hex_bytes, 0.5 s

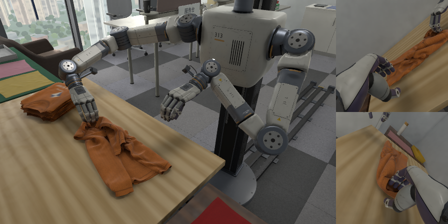R -317 550 799, 15 97 -19, 60 -24 -76, 36, tips 15 22 124, 21 72 125, 4 72 125, -12 72 122, -27 75 110. L 7 480 705, -33 91 -26, 71 42 56, 44, tips 14 -17 124, 21 -76 125, 4 -76 125, -13 -77 122, -28 -78 109. Base. Camera 1387, 0 55 84, 100 0 0

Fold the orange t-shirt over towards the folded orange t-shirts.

7C18536358D08078057D67FD7AF8018018528017FF8578017FF8488018008488018008008008008008008B0800800800800800800800800800800800800800800800800800800
